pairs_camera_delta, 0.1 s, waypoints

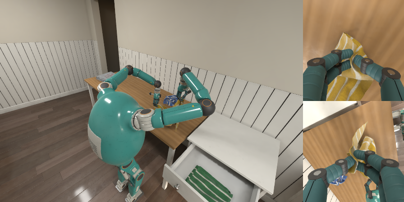R 246 -19 1019, 6 75 66, -89 35 -31, 0, tips 0 -6 142, 12 8 145, -12 7 145. L 52 41 1312, -2 85 52, 45 -46 77, 0, tips 0 8 143, 12 -9 144, -12 -9 145. Base. Camera 1666, 5 -85 -52

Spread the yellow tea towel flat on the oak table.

R: position x=+0 y=-6 z=-4 rotation rx=-0.3 ry=+1.1 rz=+0.4 grip=+1 thumb thumb_x=+0 thumb_y=+6 thumb_z=-3 index index_x=+0 index_y=-6 index_z=-2 middle middle_x=+0 middle_y=-5 middle_z=-2 | L: position x=-13 y=-43 z=-6 rotation rx=-1.6 ry=+0.5 rz=+2.3 thumb thumb_x=+0 thumb_y=-7 thumb_z=-3 index index_x=+0 index_y=+5 index_z=-2 middle middle_x=+0 middle_y=+5 middle_z=-2 | base forward=+1 left=+1 turn_left=+0.0
